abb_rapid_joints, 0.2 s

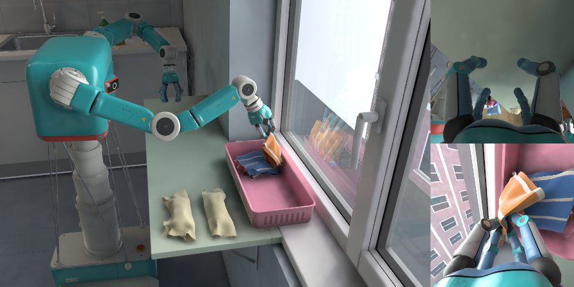R joints 62 21 -6 59 23 -87 -127, 704 -273 137, 49 4 -87, -67 65 -35, 4, tips 0 -5 125, 13 0 125, 0 12 126, -6 0 128. L joints 75 80 -84 125 -81 54 87, 371 246 89, -1 -35 -94, 85 49 -19, 69, tips 0 41 123, 42 0 123, 0 -41 123, -41 0 123. Torso joints 388. Base. Camera 336 -1493 768, 12 88 -47, 99 -14 -1
T_ROB_R: MoveAbsJ [62.4,20.7,-6.0,58.7,22.6,-86.7,-127.4], vmax, fine, tool0;
T_ROB_R: g_MoveTo 4.3;
T_ROB_R: Set_thumb [0.0,-5.4,124.9];
T_ROB_R: Set_index [13.0,0.0,125.2];
T_ROB_R: Set_middle [0.0,12.3,126.3];
T_ROB_R: Set_ring [-5.6,0.0,127.6];
T_ROB_L: MoveAbsJ [75.2,80.5,-84.1,124.9,-81.0,54.3,86.9], vmax, fine, tool0;
T_ROB_L: g_MoveTo 69.3;
T_ROB_L: Set_thumb [0.0,41.3,122.8];
T_ROB_L: Set_index [41.6,0.0,122.8];
T_ROB_L: Set_middle [0.0,-41.4,122.8];
T_ROB_L: Set_ring [-41.4,0.0,123.1];
Set_torso [388.4];
Set_base [0.0,0.0,0.0];

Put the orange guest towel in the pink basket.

T_ROB_R: MoveAbsJ [60.0,20.6,-6.2,62.2,22.2,-87.2,-126.5], vmax, fine, tool0;
T_ROB_R: g_MoveTo 0.0;
T_ROB_R: Set_thumb [0.0,11.9,114.7];
T_ROB_R: Set_index [-11.7,0.0,110.7];
T_ROB_R: Set_middle [0.0,-14.2,110.3];
T_ROB_R: Set_ring [21.8,0.0,111.5];
T_ROB_L: g_MoveTo 69.6;
T_ROB_L: Set_thumb [0.0,41.5,122.9];
T_ROB_L: Set_index [41.9,0.0,122.9];
T_ROB_L: Set_middle [0.0,-41.6,122.7];
T_ROB_L: Set_ring [-41.7,0.0,123.1];
